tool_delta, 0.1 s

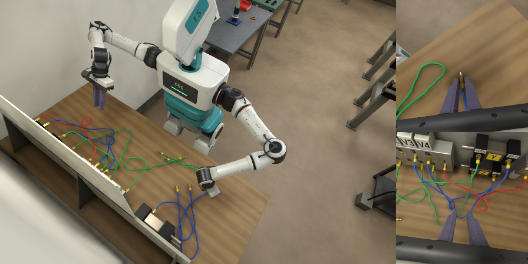R -411 854 719, -20 94 -29, -83 0 56, 26. L 179 1079 396, 29 94 15, 46 0 -89, 15. Base. Camera 1095, 8 82 57, 100 -9 0

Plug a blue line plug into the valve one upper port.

L505500485500500500485 B500500500
